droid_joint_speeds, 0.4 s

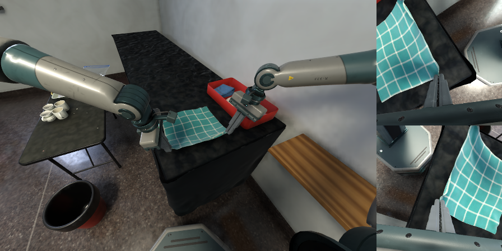R joints 116 53 -124 119 -73 59 114, 522 -234 70, -1 27 -96, 85 51 14, 2. L joints 113 28 -115 133 85 -55 11, 454 41 71, 12 -24 -96, -99 6 -14, 2. Torso joints 547. Base. Head -6 46. Camera 135 -9 523, 69 -7 -72, -10 -100 0

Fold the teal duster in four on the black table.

[-0.01, 0.01, -0.03, 0.13, -0.13, 0.04, -0.07, 1.00, -0.03, -0.13, -0.01, 0.04, -0.02, -0.05, -0.04, 1.00, 0.000, 0.000, 0.000, 0.000, 0.00, 0.00]
